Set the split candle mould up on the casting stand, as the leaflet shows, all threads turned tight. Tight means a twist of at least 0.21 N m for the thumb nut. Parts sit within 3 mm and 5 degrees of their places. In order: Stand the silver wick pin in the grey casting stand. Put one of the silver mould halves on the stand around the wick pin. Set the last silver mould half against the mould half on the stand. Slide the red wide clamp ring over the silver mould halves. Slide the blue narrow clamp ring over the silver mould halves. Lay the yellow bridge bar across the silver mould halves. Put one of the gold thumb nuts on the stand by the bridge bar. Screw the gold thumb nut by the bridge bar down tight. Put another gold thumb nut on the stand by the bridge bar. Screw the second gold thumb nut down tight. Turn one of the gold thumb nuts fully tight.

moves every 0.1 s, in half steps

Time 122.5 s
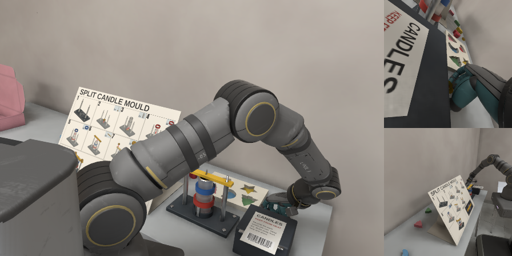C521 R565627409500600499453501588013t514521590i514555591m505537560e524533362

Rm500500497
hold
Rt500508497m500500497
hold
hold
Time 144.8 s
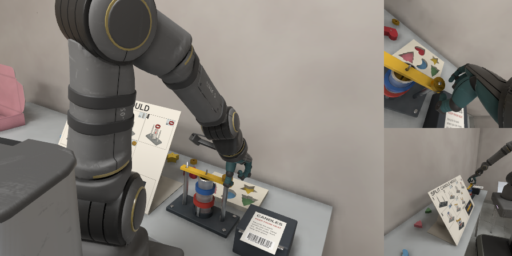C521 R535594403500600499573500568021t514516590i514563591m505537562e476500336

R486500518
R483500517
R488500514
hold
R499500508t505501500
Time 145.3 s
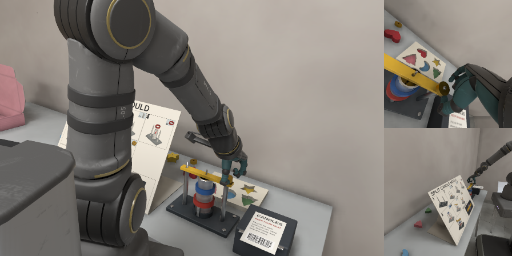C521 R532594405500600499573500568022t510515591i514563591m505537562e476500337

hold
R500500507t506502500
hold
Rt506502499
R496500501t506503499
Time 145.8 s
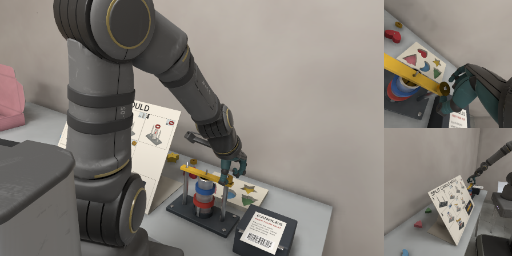C521 R532594405500600499573500568023t512514591i514563591m505537562e476500337

R487500492
R485500493
R486500498t502503499
R492500503t498501500
Rt497499500
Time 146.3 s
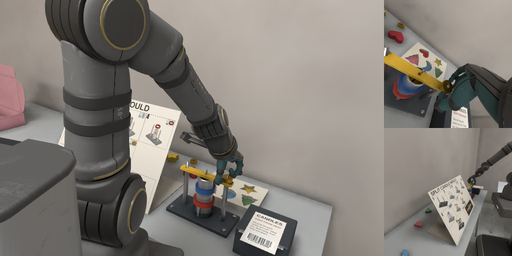C521 R529594404500600500573500568020t517518590i514563591m505537562e474500334

R500500503
Rt498499500
hold
R501498502
R501484502
R502464503t500498500i500502500
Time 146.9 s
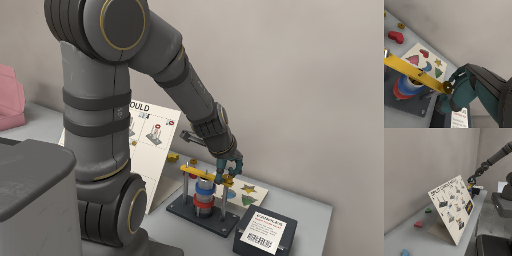C521 R529592405500600499573500568021t514516590i514563591m505537562e474500334

R503446525t499497500i499503500
R505442553
R504458578500492497500
R502482589500484497500
R497500583501472494500
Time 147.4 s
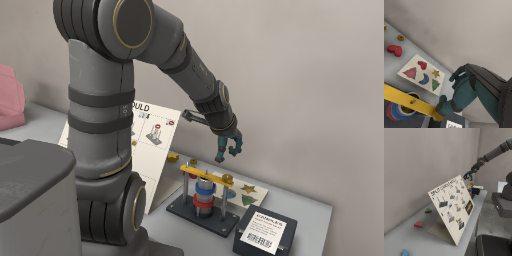C521 R529584417501600499570500572025t513514590i513566591m505537562e475500337

R494508571501464492500
R493510559503458490500
R492512555505456489500
R492512555504456488500
R491512553504456488500
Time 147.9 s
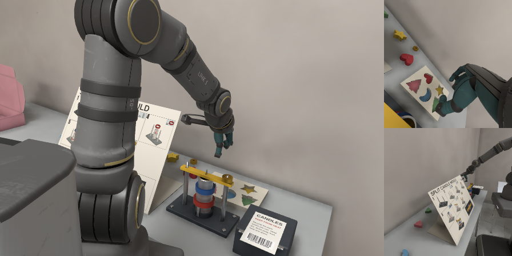C521 R528586431509600503544494590025t513514590i513566591m505537562e476501348

R488512553504456488500
R488514553505454489500
R487514554505454489500
R487512554505454489500
R485512552504454488500e516516540
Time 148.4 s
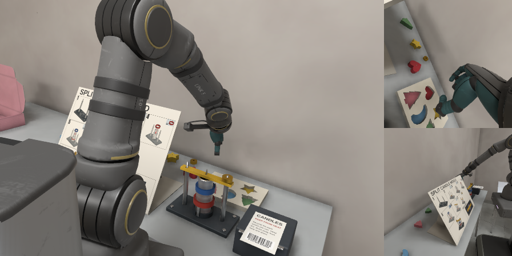C521 R525589442515599509511489599025t513514590i513566591m505537562e480503357

R485514552504454488500
R485514552502456489500
R485514552503456490500
R485514552503456490500
R484516550503454490500
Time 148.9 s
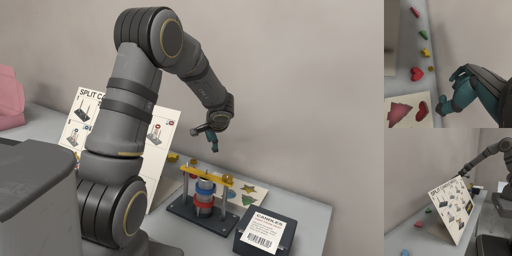C521 R522593454518597516477488597025t513514590i513566591m505537562e484507366

R484516550502456489500
R484516550502456489500
R484516550504456488500
R486516549505456489500
R486516549505456489500
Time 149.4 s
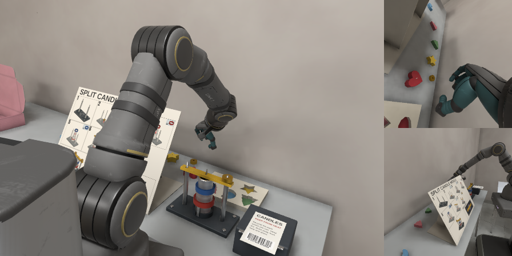C521 R518596465520595525446490583025t513514590i513566591m505537562e488513375

R484516550503456490500
R484518550502456489500
R484518550502456489500
R486518549502456489500
R486518549503456490500
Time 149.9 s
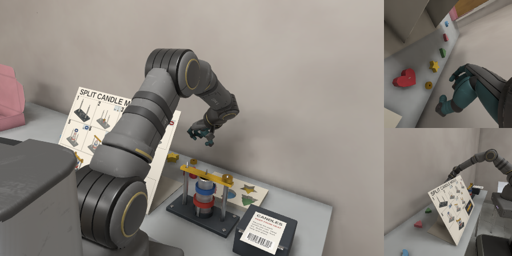C521 R515600476518593532421494560025t513514590i513566591m505537562e493523385

R486520549503456490500
R488522548503456490500
R488528548503458490500
R489536550503462490500
R490546541503474493500
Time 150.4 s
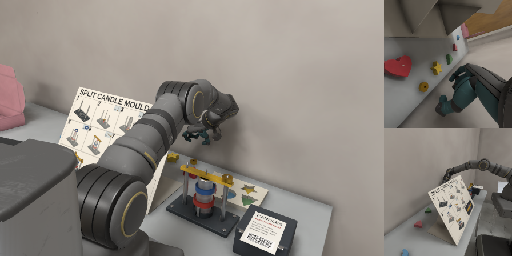C521 R512606487513591539406500533025t513514590i513566591m505537562e497541394

R492552527
R496540512502496499500
R499520506
hold
hold
hold
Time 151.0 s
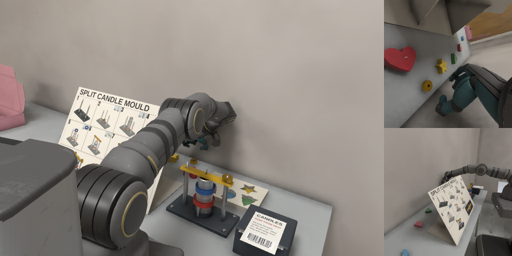C521 R511612489513591540404500529025t513514590i513566591m505537562e498551397

R500522497
R500546497
R499564496
R500564497
R500554497
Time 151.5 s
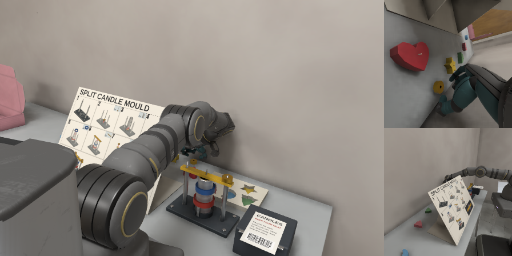C521 R511623489512591540404500529025t513514590i513566591m505537562e498555398

R502542499
R502524499
hold
hold
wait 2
Rt501503500i501495500
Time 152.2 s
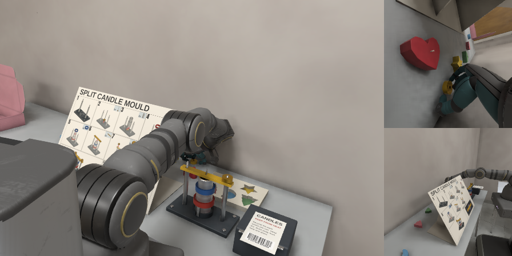C521 R511627489513591540404500529025t513514590i513566591m505537562e499558398

hold
Ri501495500
Rt500502500i500495500
Rt500502500i500495500
Rt500502500i500495500
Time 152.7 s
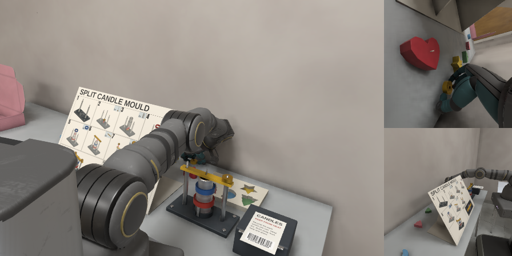C521 R511627489513591540404500529017t514517590i514558591m505537562e499558398

Rt501504500i501495500
Rt500501500i500499500
Rt500503499i501497498m500500499
Rt500506498i501494497m500500497
Rt500508498i501491496
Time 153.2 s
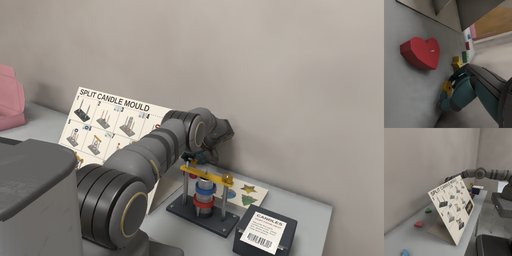C521 R511627489513591540404500529014t514520590i515556591m505537561e499558398

Ri501492497m500500497
Rt501509498i502490497m500500497
Rt501509497
Rm500500497
Ri501490496
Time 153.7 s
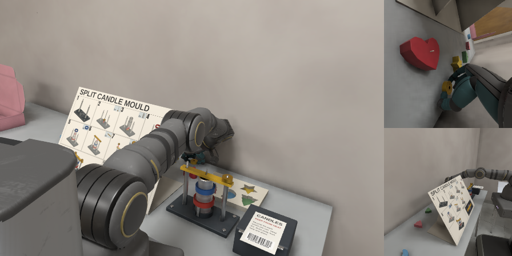C521 R511627489513591540404500529012t514521591i515555592m505537557e499558398

hold
Rm500500498
R500496500
R501488502
R500474500m500501498
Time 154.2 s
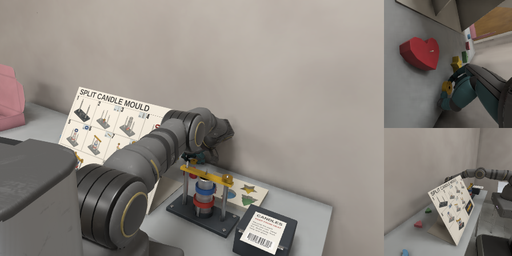C521 R511627489513591540404500530012t514521591i514556592m505537554e499558398

R500458500
R500434493
R498408484e485420486
R495386472
R492376461
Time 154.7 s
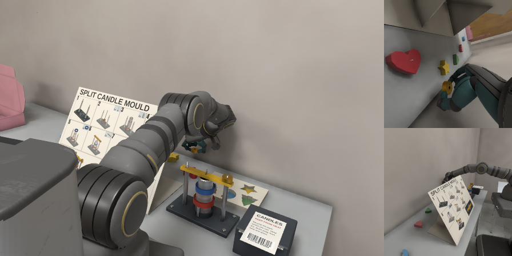C521 R511612487513591540404500530013t514521591i514556592m505538553e497545396

R491378453500502500500
R491384450500508500500
R491398450500518500500
R490414455500530500500
R492426457500540500500
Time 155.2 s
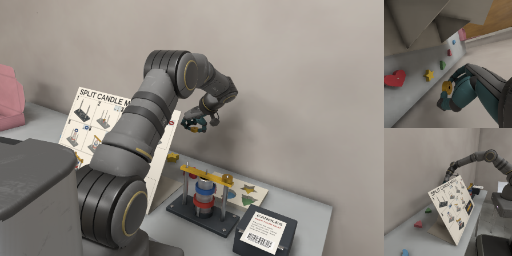C521 R509588477517590539408500538013t514521591i514556592m505538553e491522385

R491434460500546500500
R493436459500548500500
R492438457501548502500
R493438456501548502500
R491440453498548501500
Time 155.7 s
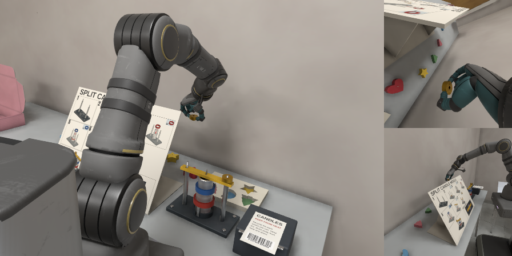C521 R507574467529590532427500568013t514521591i514556592m505538553e481508370

R492444451498546501500
R491446450500546500500
R492448447500548500500
R491452445500548500500
R493456441498548501500
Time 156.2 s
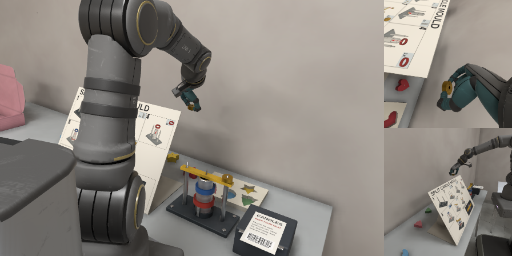C521 R505563456538590519455500589013t514521591i514556592m505538553e475501353

R493460439498548501500
R494466436500548500500
R494472433500548500500
R495482430500548500500
R496492429500550500500
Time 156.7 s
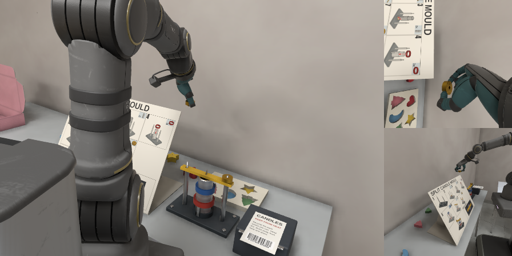C521 R504556441542591505488500599013t514521591i514556592m505538553e474500337

R497506431500550500500
R498520435500548500500
R500536441500548500500
R500548448500548500500
R503558459500548500500
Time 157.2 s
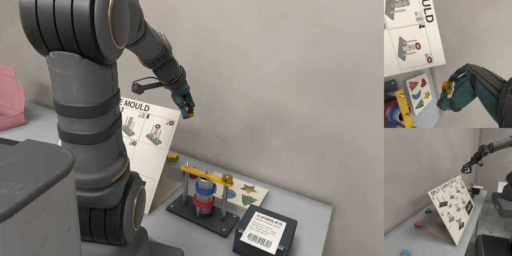C521 R503561426542590490524499597013t514521591i514556592m505538553e470501329

R504564468500548500500
R505570477498548501500
R506574484498548501500
R506574491500548500500
R506574498500546500500
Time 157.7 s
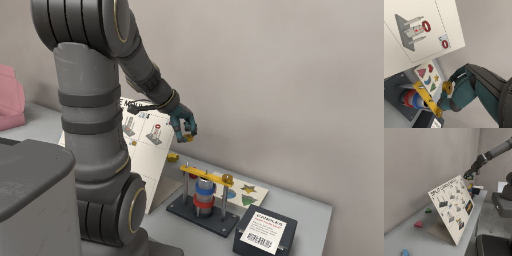C521 R504576420536590476557500582013t514521591i514556592m505538553e470500337

R506568501500540500500
R504558502500532500500
R503542500500520500500
R501524502
hold
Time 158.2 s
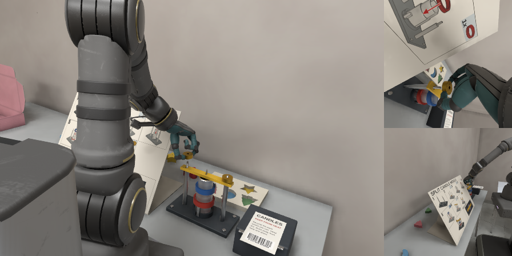C521 R504587420530590469573500568013t514521591i514556592m505538553e472501350

hold
hold
R503502498504500502500
R505506497506500505500
R505510497
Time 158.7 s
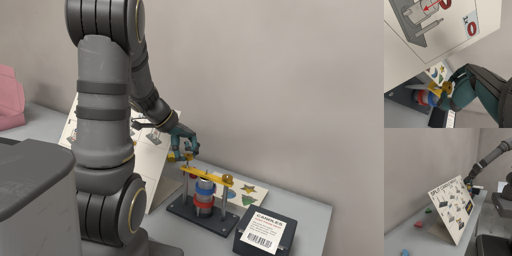C521 R504588420528591471573499568013t514521591i514556592m505538553e472501349

R502512499
R503510500
hold
R501504502
hold
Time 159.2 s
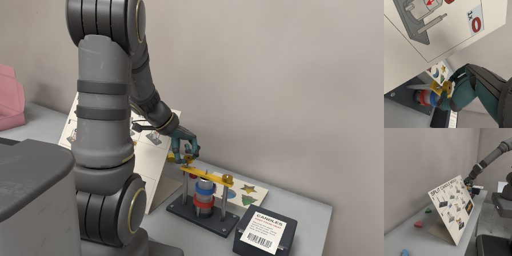C521 R505590420528592471573499568013t514521591i514556592m505538553e472501350

hold
R500502500
R502502499
hold
R503502500
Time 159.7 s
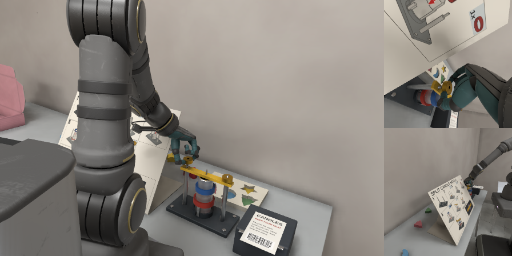C521 R504591420528592471573499568013t514521591i514556592m505538553e472501350

hold
R501502502
hold
hold
hold
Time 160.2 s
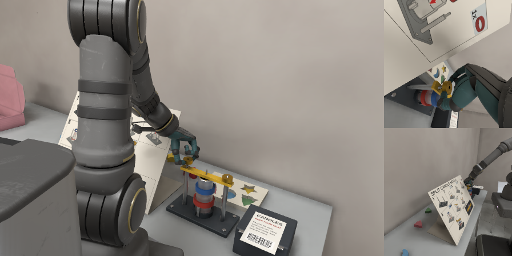C521 R504591420528592471573499568013t514521591i514556592m505538553e473501350

R503504500
R503508500499500498500
R503512500498500497500
R501512502
R501508502497500500500
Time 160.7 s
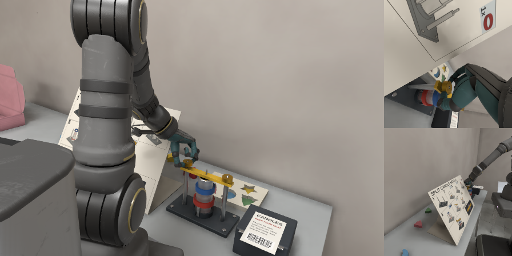C521 R504593420529591470573499568013t514521591i514555592m505538553e473501352

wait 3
Rt500504498i501495498
Rt500499500i500499500
Ri500501500
Rt500498500i500501500
Rt500498500i500502500
Rt500497500i500503500
Rt499495500i499506500m500499504
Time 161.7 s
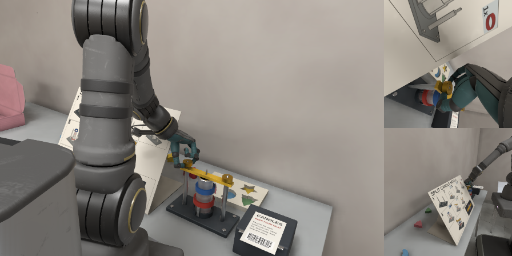C521 R504593420529591470573500568017t514518591i514558592m505538553e473501353

Rm500500505
Rt500499500m500500506
Rm500500505
Rm500500504
Ri500499499m500499503
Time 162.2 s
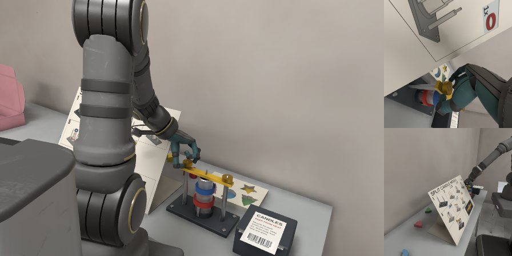C521 R504593420529591470573500568022t514515591i513563592m505537561e473501353

hold
Rm500500501
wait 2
R502500499505500504500
R500500500510500507500
R502500499516500516500
R500500500522500521500
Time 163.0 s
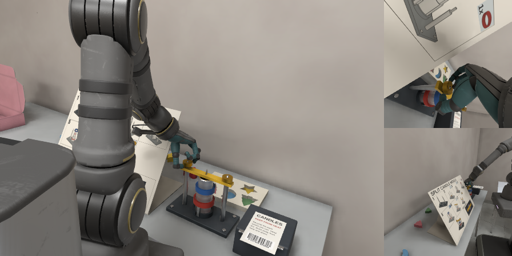C521 R504593420525593474573499568022t514516591i514562591m505537562e473501350

R502500499525500524500
R500500500527500525500
R500500500526500526500
R500500500525500524500
R503500500519500521500
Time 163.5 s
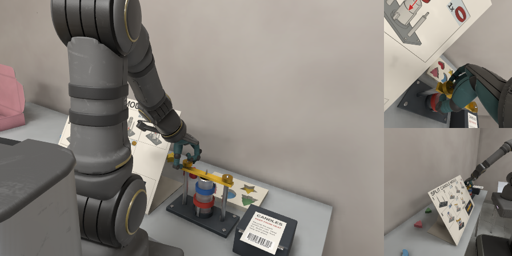C521 R503594421507599492573500568022t514516591i514562591m505537562e472500342

R503502500516500516500
hold
hold
hold
hold
R528500495
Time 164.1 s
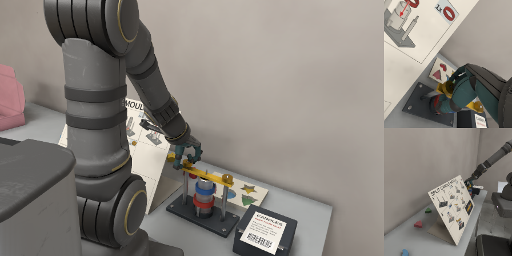C521 R503594421500600499573500568022t514516591i514562591m505537562e471500340

R547500494
R533500506
R498500521
R471500538t500501499
R460498543t502502499
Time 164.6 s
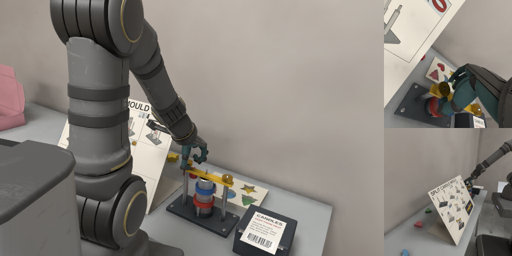C521 R507594422500600499573500568023t508514591i514562591m505537562e472500342

R449498521t506503499
R447500491t508505498
R474502460
R507498451t501500500
R531500454t499499500
